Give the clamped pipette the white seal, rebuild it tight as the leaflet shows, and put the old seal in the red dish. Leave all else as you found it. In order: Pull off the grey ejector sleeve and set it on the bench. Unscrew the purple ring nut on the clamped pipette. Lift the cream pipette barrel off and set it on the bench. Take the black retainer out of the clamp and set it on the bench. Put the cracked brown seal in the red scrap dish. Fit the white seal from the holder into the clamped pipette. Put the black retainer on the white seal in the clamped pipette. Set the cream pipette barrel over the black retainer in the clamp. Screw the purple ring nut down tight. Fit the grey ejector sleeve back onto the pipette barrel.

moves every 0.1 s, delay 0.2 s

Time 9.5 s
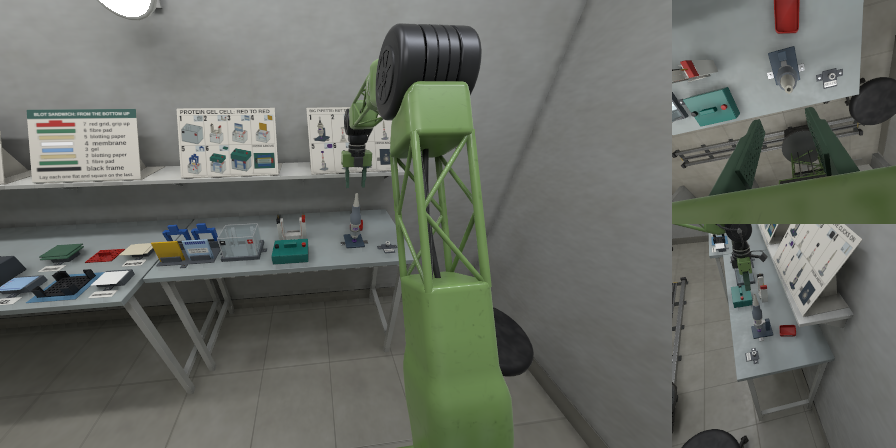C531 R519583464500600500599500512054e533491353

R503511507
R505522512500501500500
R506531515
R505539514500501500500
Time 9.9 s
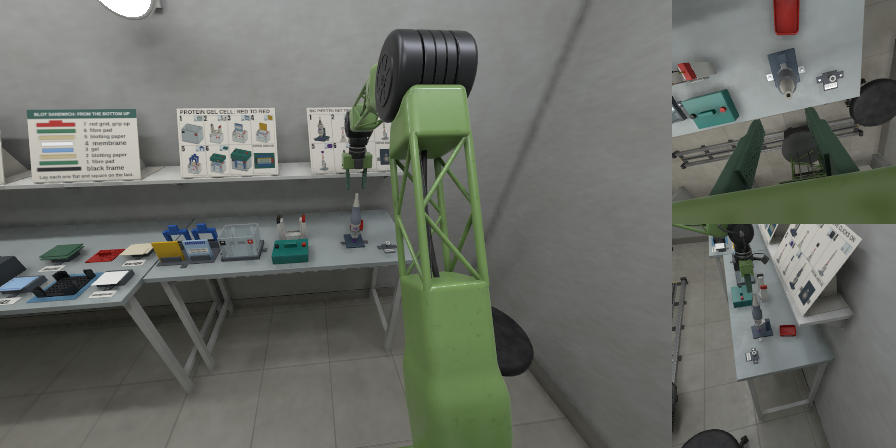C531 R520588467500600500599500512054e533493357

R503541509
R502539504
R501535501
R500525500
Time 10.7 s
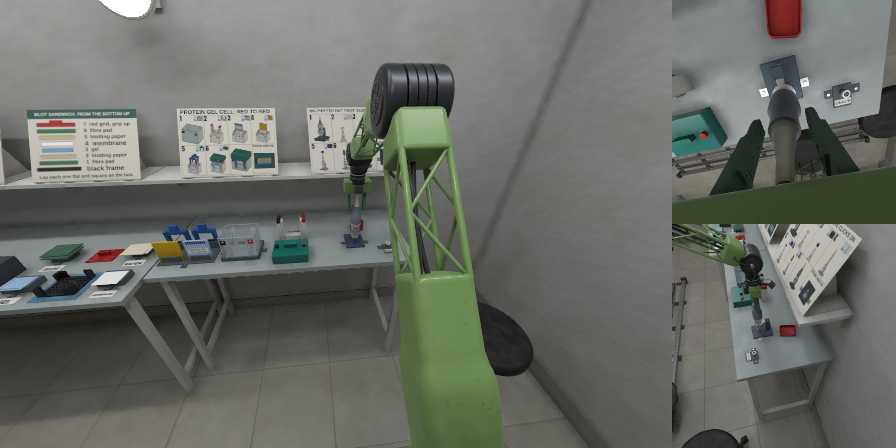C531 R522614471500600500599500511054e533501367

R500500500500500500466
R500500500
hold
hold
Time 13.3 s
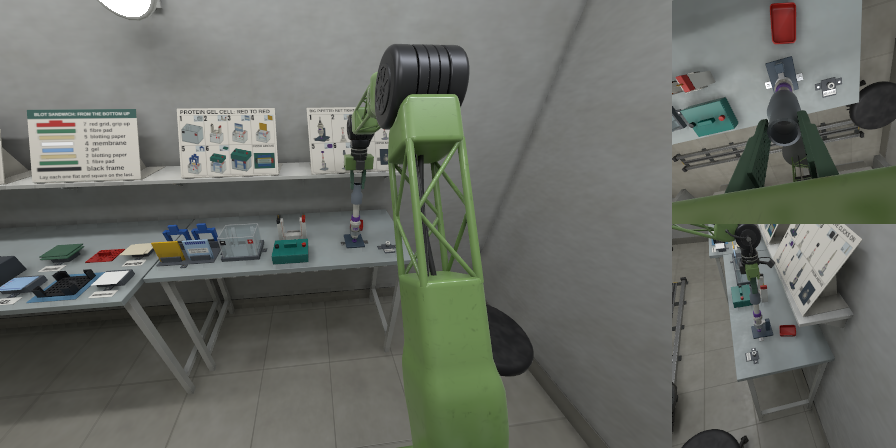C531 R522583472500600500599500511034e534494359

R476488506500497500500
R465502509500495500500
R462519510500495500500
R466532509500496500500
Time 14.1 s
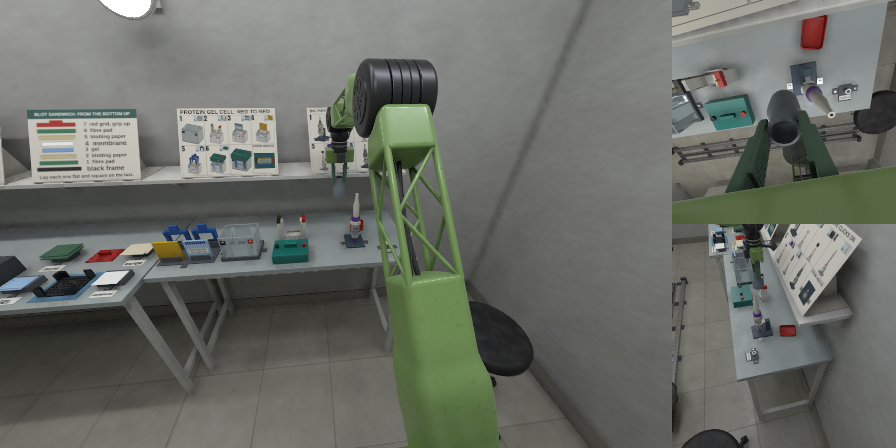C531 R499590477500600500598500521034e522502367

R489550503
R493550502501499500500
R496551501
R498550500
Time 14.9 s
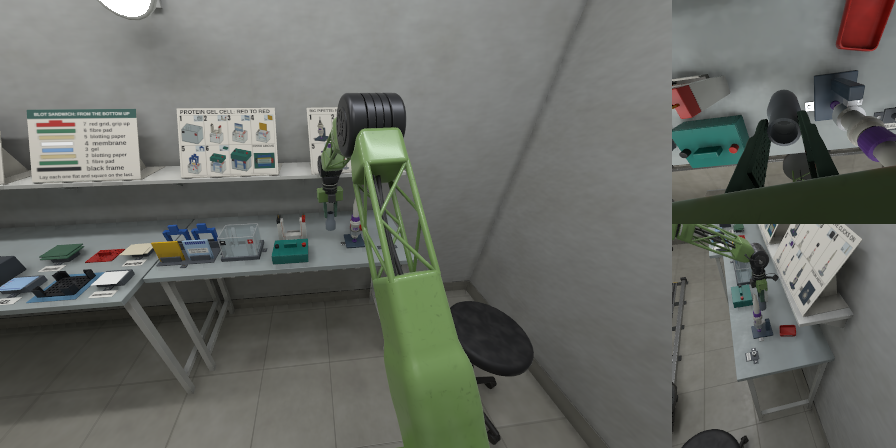C531 R493634479500600500597500523034e516515380

R500517500
R500513500
R501506499
hold
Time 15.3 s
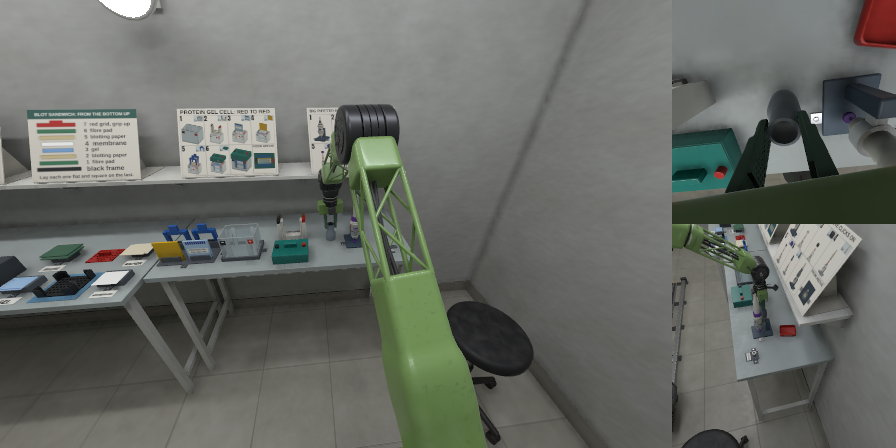C531 R493643479500600500597500523034e515518383

R500500500
hold
R500500500500500500518
R500500500
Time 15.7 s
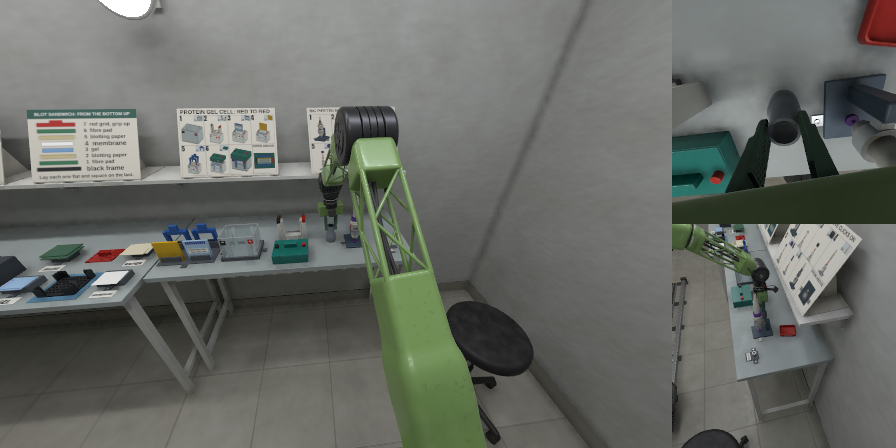C531 R493644478500600500597500523034e515518383

hold
hold
hold
hold
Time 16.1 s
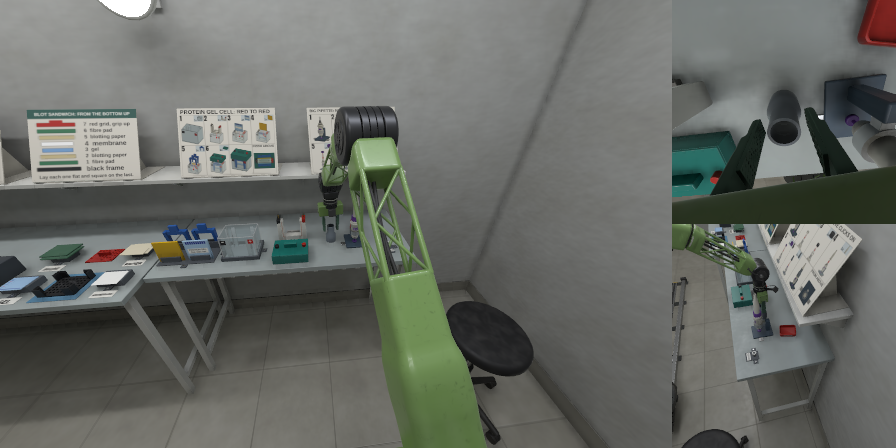C531 R493644478500600500597500523052e515518383

R500492500
R500483500500500501494
R501473498
R503469496502500501500
R506473487508500502500
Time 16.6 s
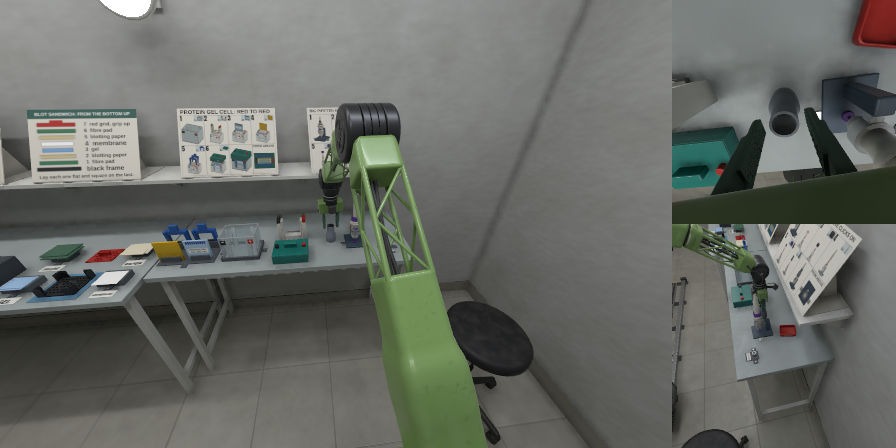C531 R493637478499600500597501523046e516515381

R511481478513501503500
R513485474516501503500
R514487473517501504500
R515488475517502504500
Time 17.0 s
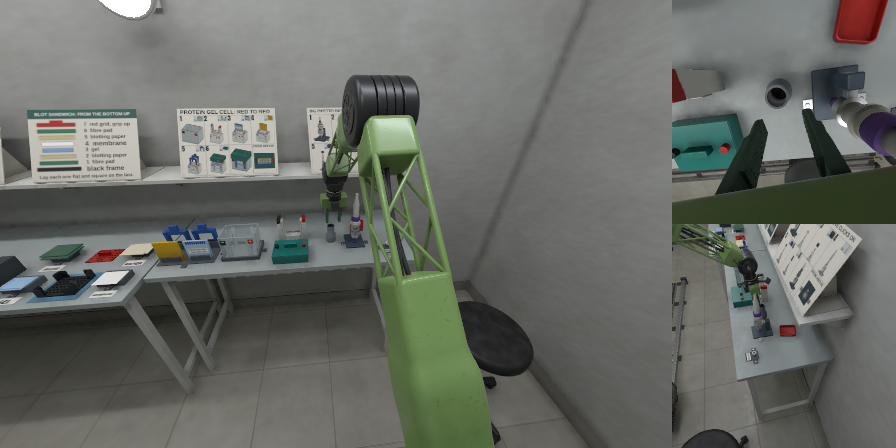C531 R498627469495598521597500522046e521501365

R516491481517502504500
R516494489517502503500
R518495495517502503500
R518497500517502503500
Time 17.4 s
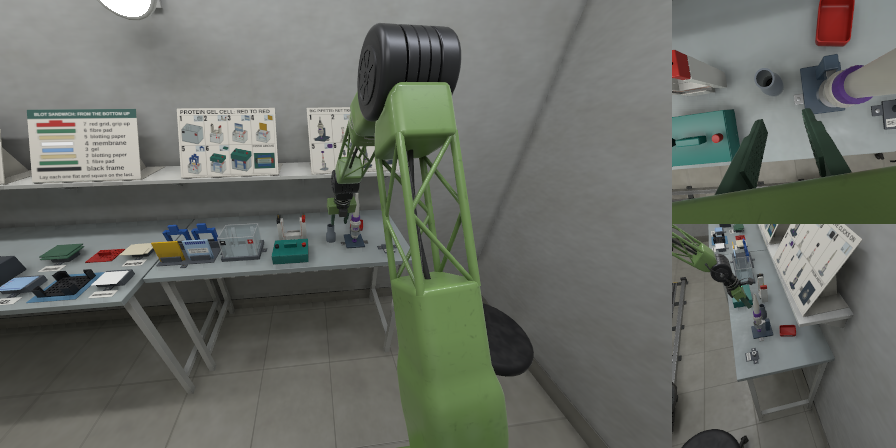C531 R504623462491590543598500520046e527489350

R520498503517503503500
R519498505517503503500
R519498505518502503500
R520499506518502502500
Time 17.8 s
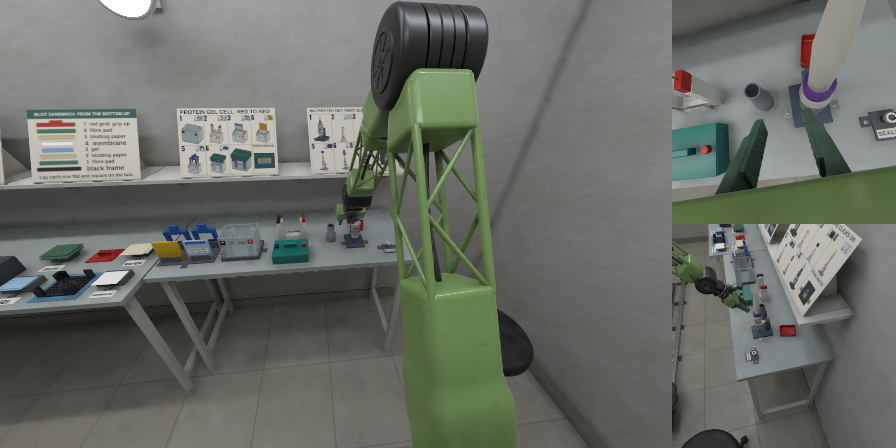C531 R512622462489575565599500516046e531487347

R520498506517503502500
R516499511515503502500
R512500516513503502500
R507503518
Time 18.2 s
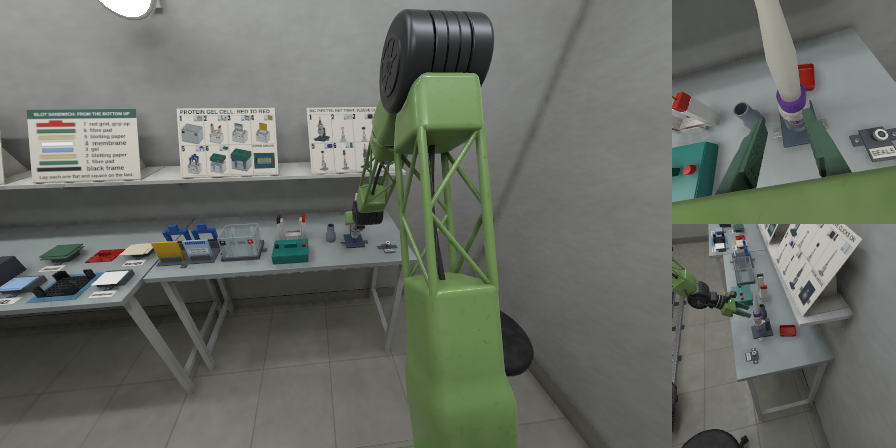C531 R520621466490556582599500512046e534489351

R501503516503500500500
R499501510501500500500
hold
hold
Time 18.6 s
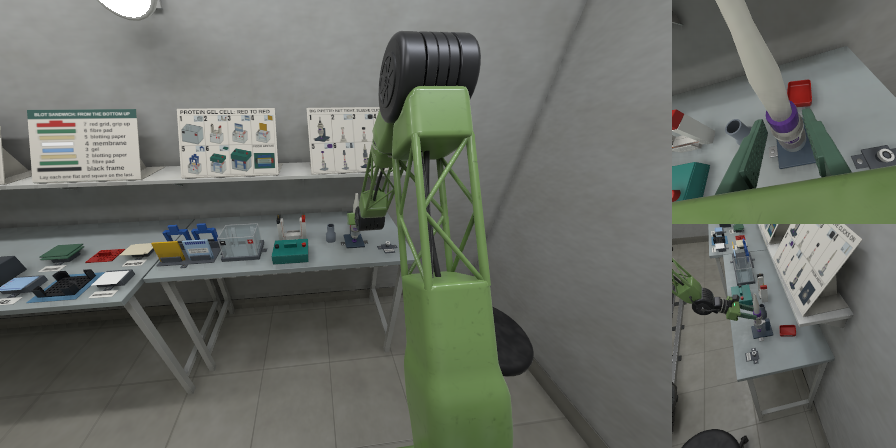C531 R522623472490550586599500511046e535493356

R499500500
hold
hold
R497500499
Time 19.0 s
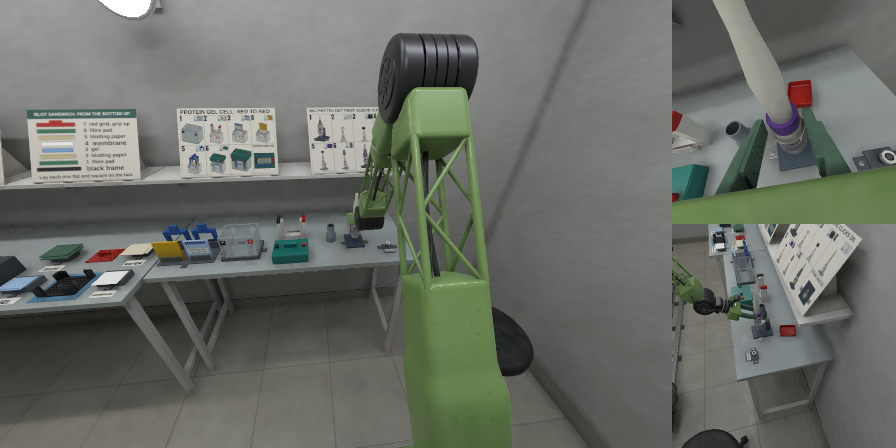C531 R522623472491550586599500511046e534493357

R494500502
R493499520
R495499538
R501501532
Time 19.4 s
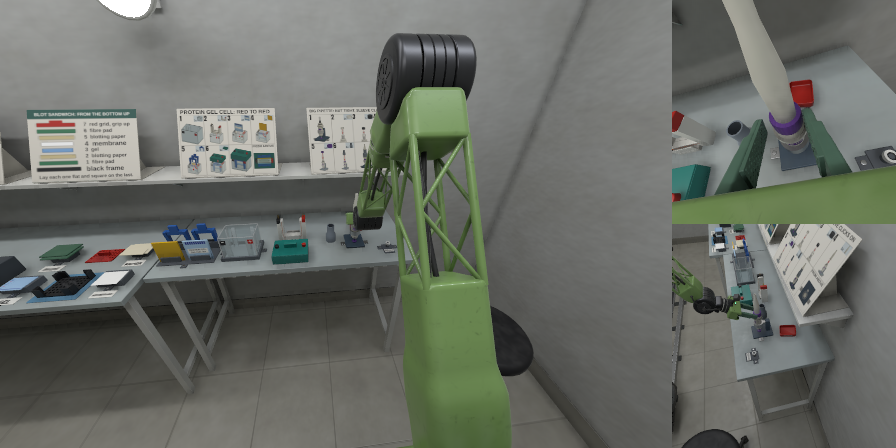C531 R520622475491550586600500510047e533494358

R508501509501499500500
R510499481
R506499464
R499499471
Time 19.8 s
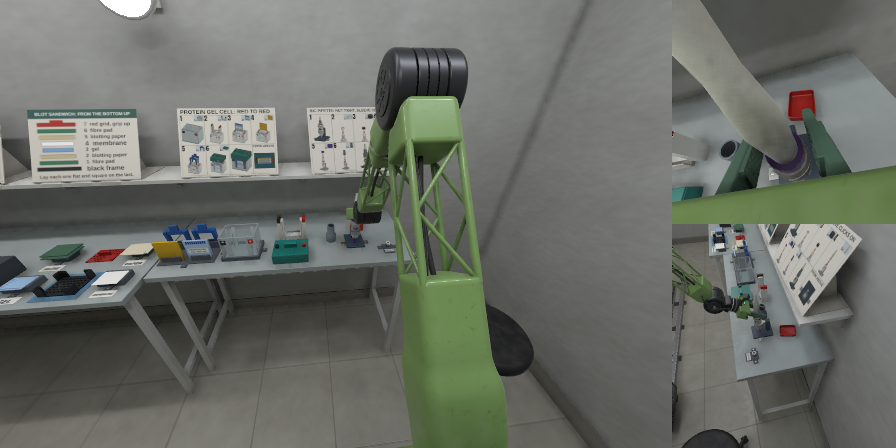C531 R523622477491550586599500511047e535495360

R491500492
R489501519
R494500536
R501501529
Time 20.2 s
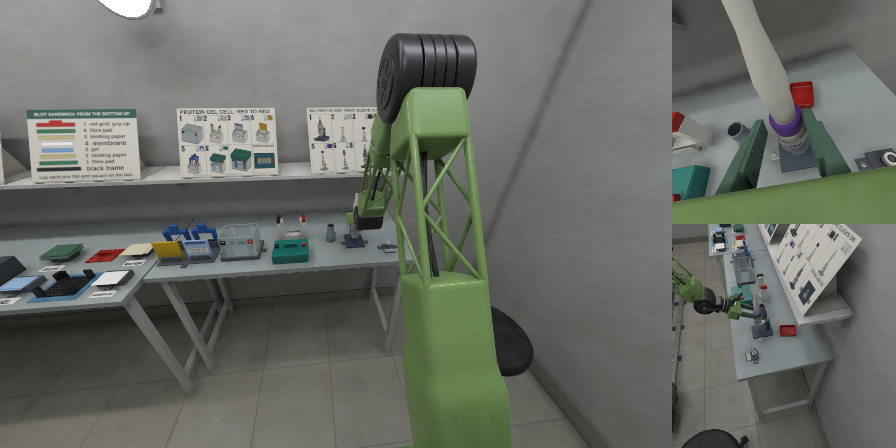C531 R520622476491550586599500510047e533494358

R509500508
R510499481
R506499464
R499499471
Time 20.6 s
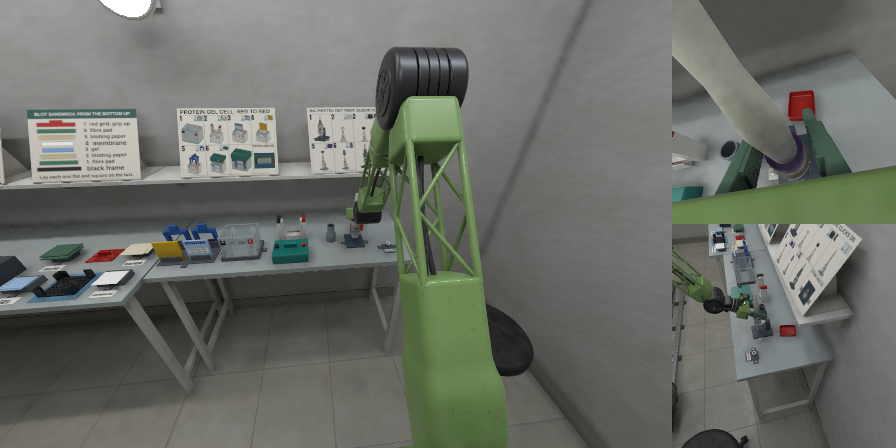C531 R522622479491550586599500511047e535495360

R491500492
R489501519
R494500537
R501501529
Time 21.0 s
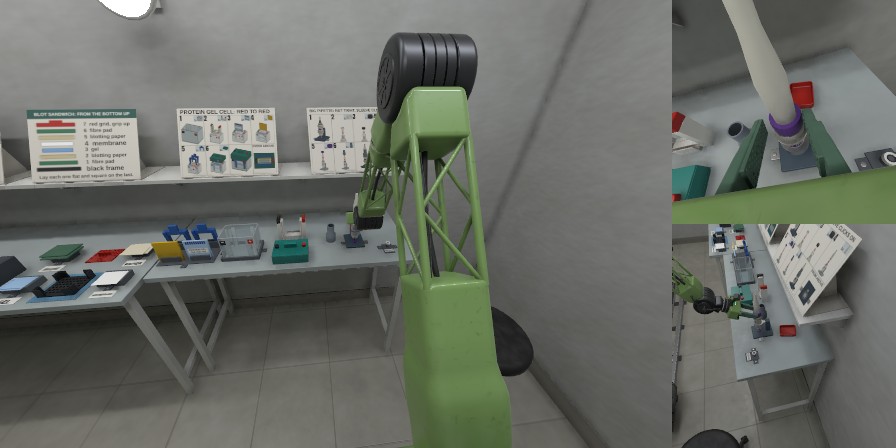C531 R520622476491550586599500510047e533494358

R509500508
R511499481
R507499464
R505499471
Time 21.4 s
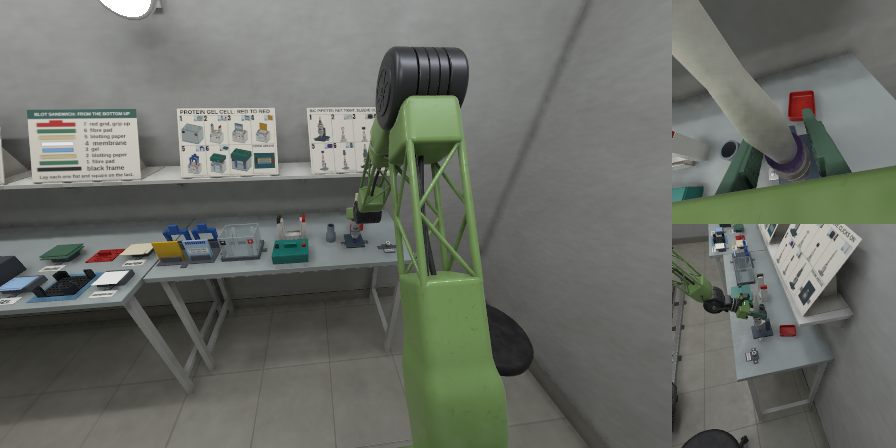C531 R522622479491550586599500511047e535495359

hold
hold
hold
hold
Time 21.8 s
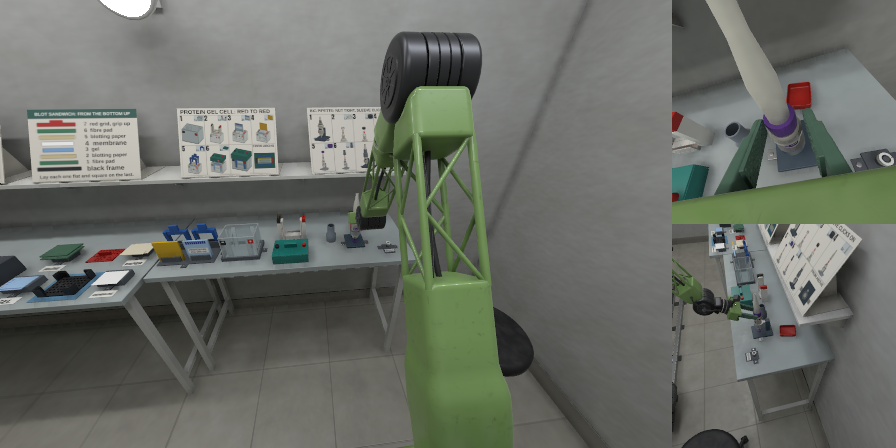C531 R523622472490550586599500511047e535492356

R496500499
R490500502
R489500520
R494501537
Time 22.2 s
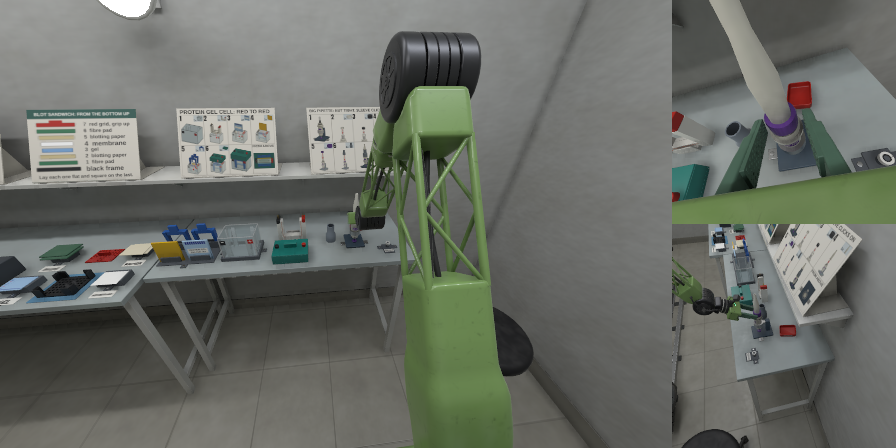C531 R521621472490550586599500511046e534492356

R502501529
R509500508
R510498481
R505499464
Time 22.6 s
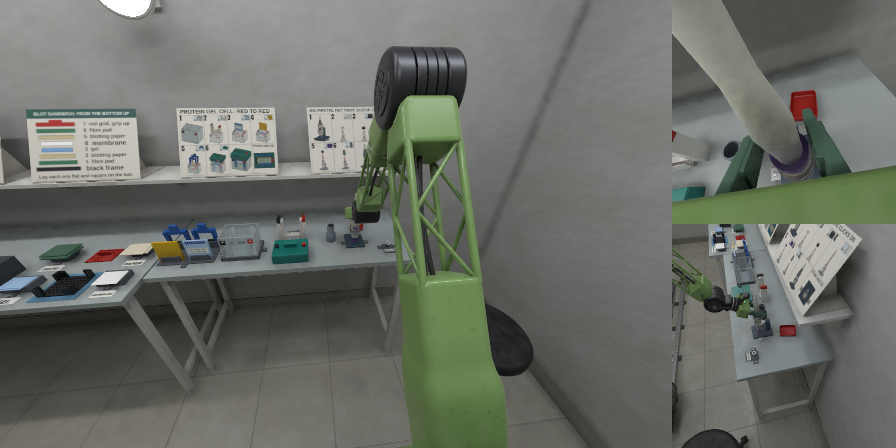C531 R522622482491550586599500511047e534496361

R499499470
R491500492
R490501519
R494500536
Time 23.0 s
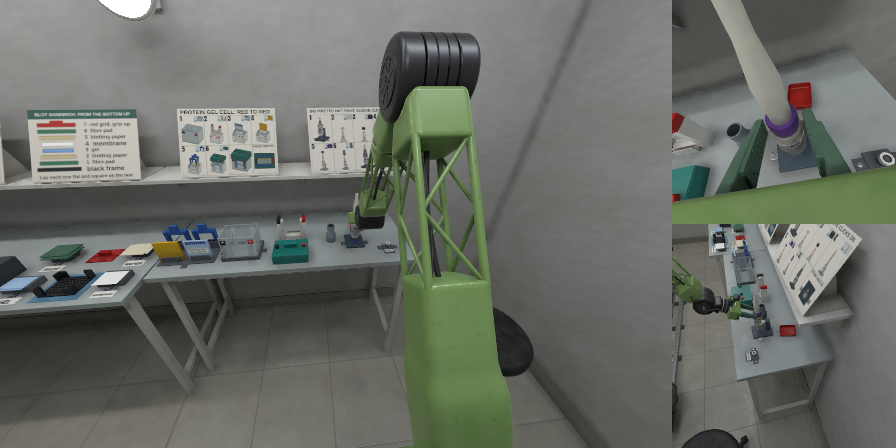C531 R521621472491550586599500511046e534492356

R501501529
R509500508
R510499482
R505499464
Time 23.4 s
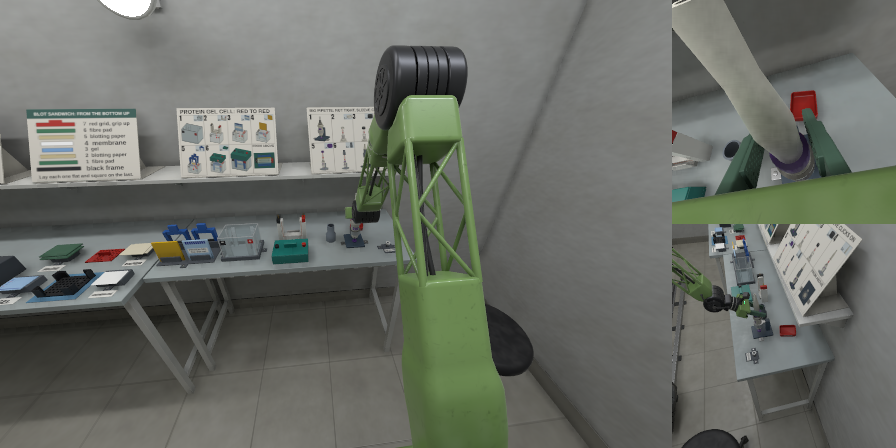C531 R522622482491550586599500511046e534496361

R499499470
R491500492
R490501520
R494500536
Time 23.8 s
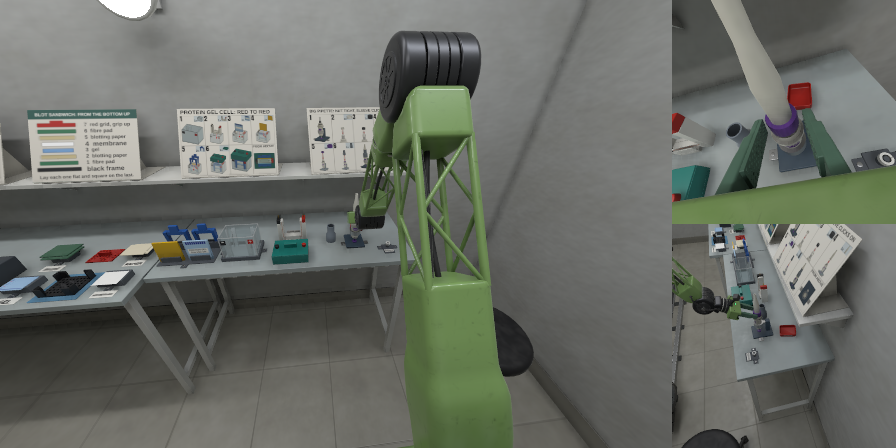C531 R521621472491550586599500511046e534492356

R501501529
R509500508
R510499481
R506499464
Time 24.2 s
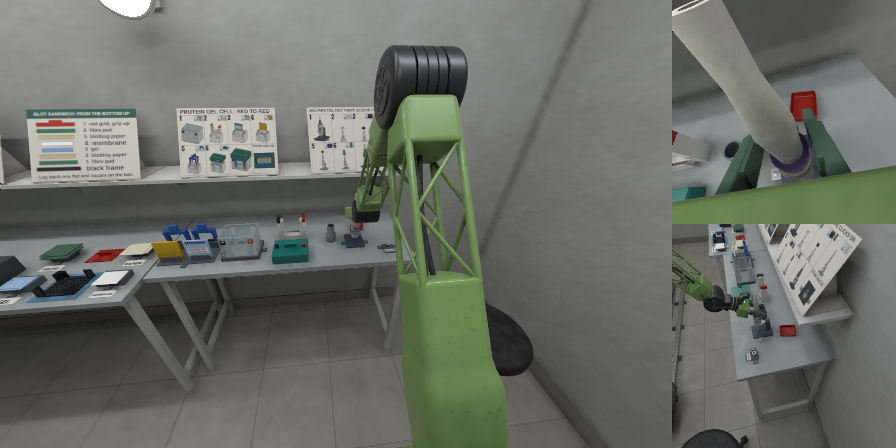C531 R522621481491550586599500511048e534496361

R499499471
R491500492
R489501519
R494500536
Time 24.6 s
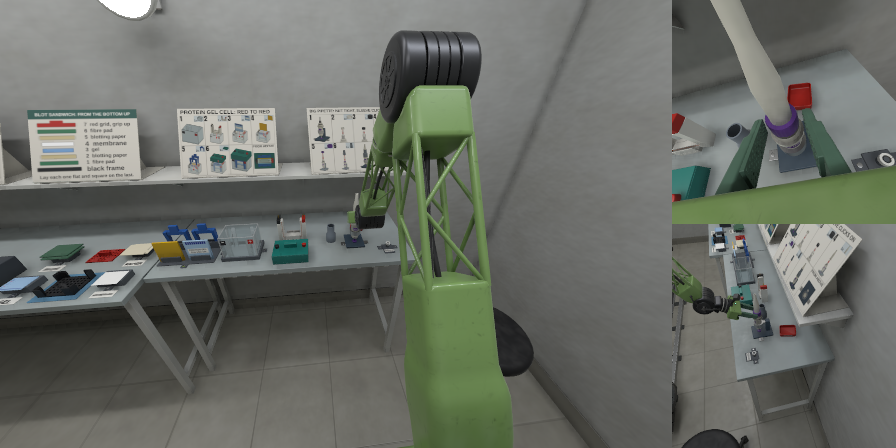C531 R521621474491550586599500511047e534492356

R501500529
R509499508
R511499481
R506500464
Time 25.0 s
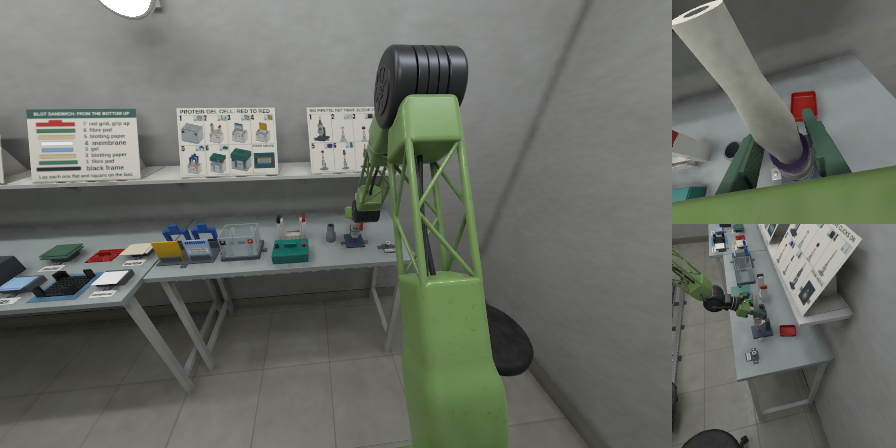C531 R522621482491550586599500511046e534495360

R502500471
R497500489
R496501498
hold
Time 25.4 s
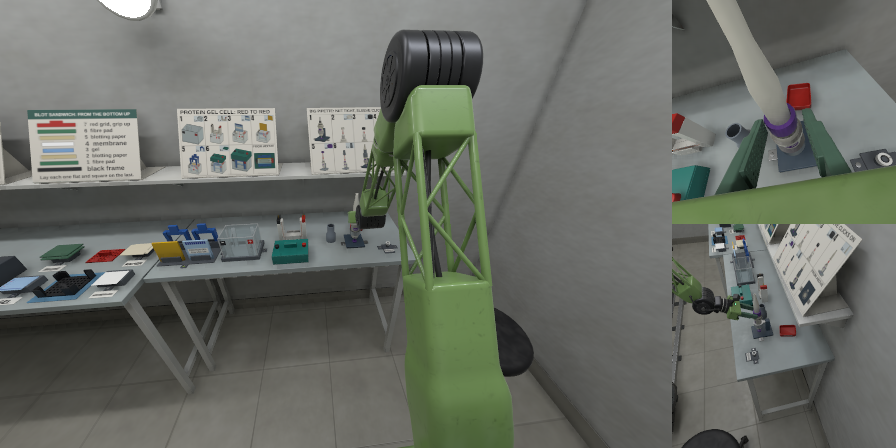C531 R522621472490550586599500511046e535492355

hold
R500498502498500500500
R499494505495500499500
R499490508491500499500
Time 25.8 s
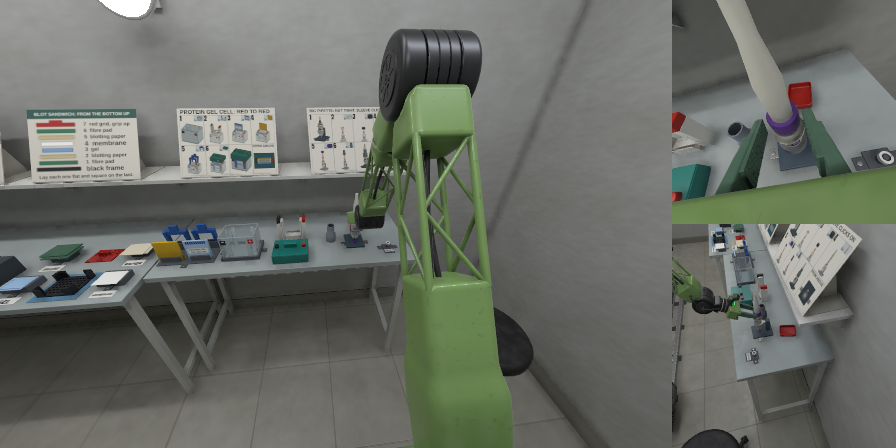C531 R522620472491552585599500511046e535492355

R499487510489500499500
R500488508491500499500
R499492505494500499500
R499497503
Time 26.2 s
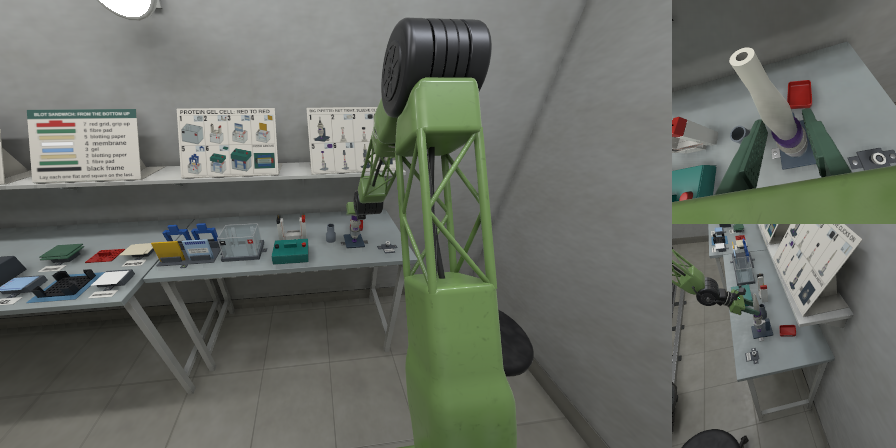C531 R522616476491562578599500511046e535489351

R500499501499500500500
R500500500
R500500500500500500469
hold
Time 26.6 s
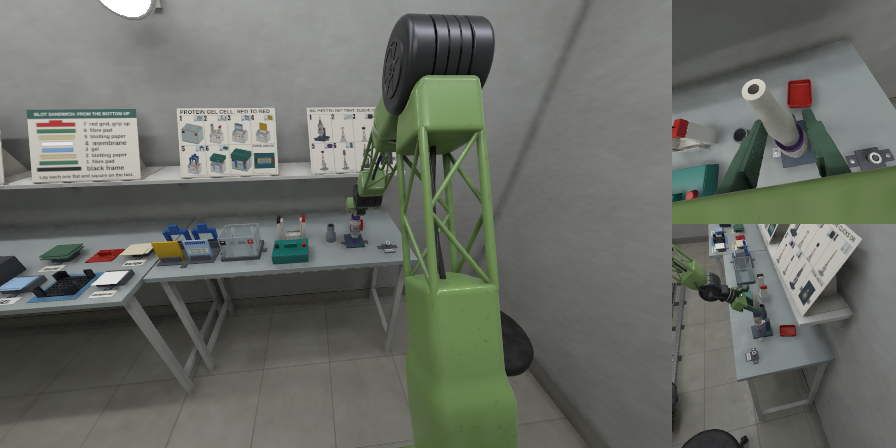C531 R521615477492564576599500511046e535489351

hold
hold
hold
hold
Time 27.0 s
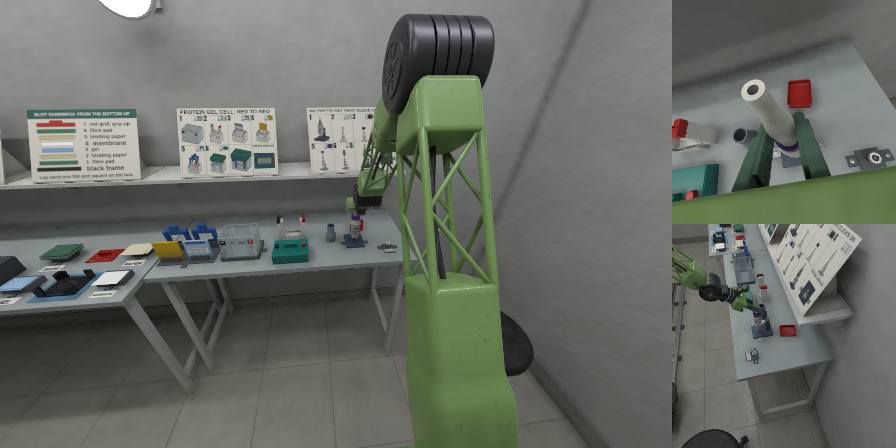C531 R521615477492564576599500511026e535489351

hold
hold
R500494500
R500486500
R500473500
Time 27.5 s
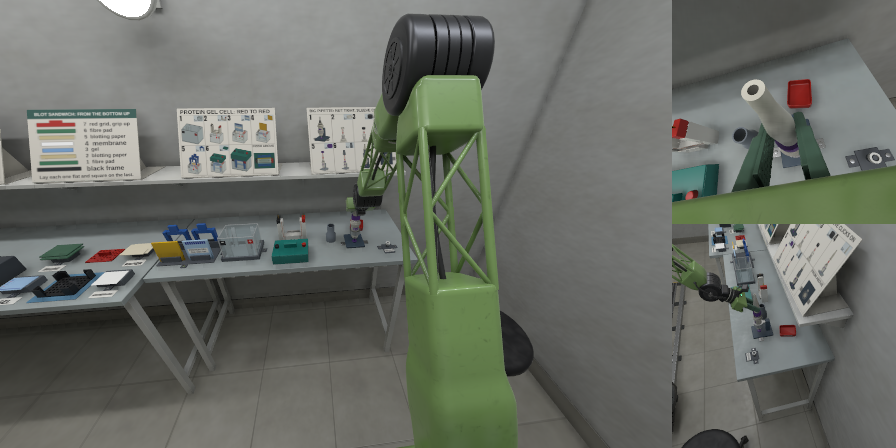C531 R521615477492564576599500511026e535488350

R500464500
R498462499
R495468498500499500500
R485481494500498500500
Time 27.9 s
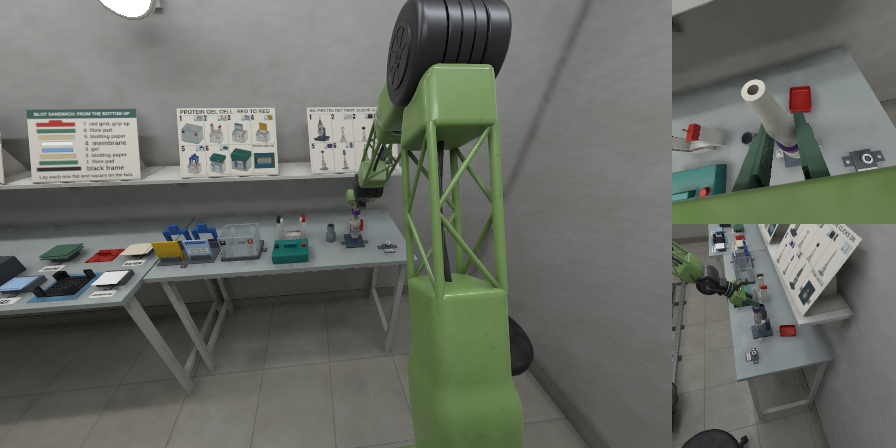C531 R521602477492564576599500511026e536484342

R474495489500497500500
R467512487500495500500
R467525486500495500500
R470536487500496500500
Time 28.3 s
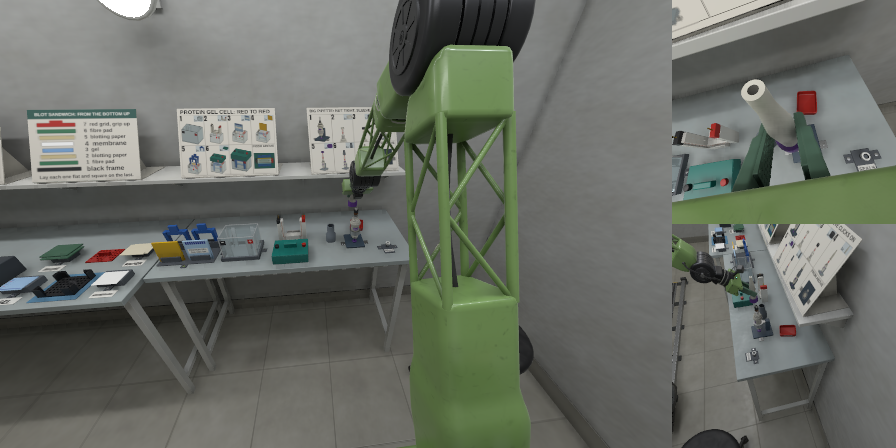C531 R511597472488564576599500516026e533482337

R474541488500496500500
R480546491500497500500
R484548494500497500500
R489549496
